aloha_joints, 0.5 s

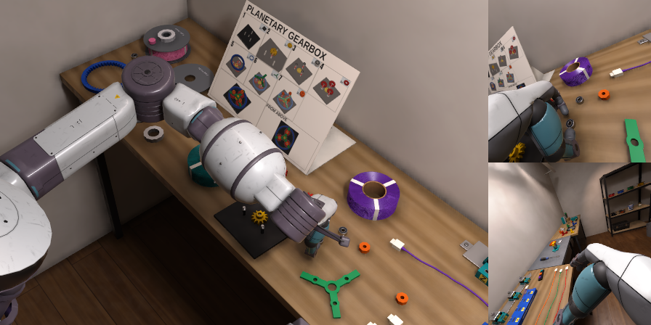R joints 21 104 34 138 -127 90 -27, 646 -413 274, 77 14 -62, 16 -99 -2, 119, tips 21 -14 152, 30 130 154, 6 130 155. L joints 133 28 -102 100 60 -98 116, 809 70 12, 3 2 -100, -72 -70 -3, 19, tips 24 -30 133, 25 -85 135, 8 -54 93. Torso joints 291. Base. Camera 318 -625 1143, 27 63 -72, 92 -39 0
[2.323, 0.485, -1.774, 1.754, 1.049, -1.712, 2.029, 0.16, 0.024, -0.030, 0.133, 0.025, -0.085, 0.135, 0.008, -0.054, 0.093, 0.359, 1.817, 0.590, 2.413, -2.214, 1.564, -0.468, 1.00, 0.021, -0.014, 0.152, 0.030, 0.130, 0.154, 0.006, 0.130, 0.155, 0.291, 0.000, 0.000, 0.000]

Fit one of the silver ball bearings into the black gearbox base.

[2.306, 0.484, -1.778, 1.753, 1.034, -1.705, 2.037, 0.16, 0.024, -0.030, 0.133, 0.025, -0.085, 0.135, 0.008, -0.054, 0.093, 0.359, 1.817, 0.590, 2.413, -2.214, 1.564, -0.468, 1.00, 0.021, -0.014, 0.152, 0.030, 0.130, 0.154, 0.006, 0.130, 0.155, 0.291, 0.000, 0.000, 0.000]
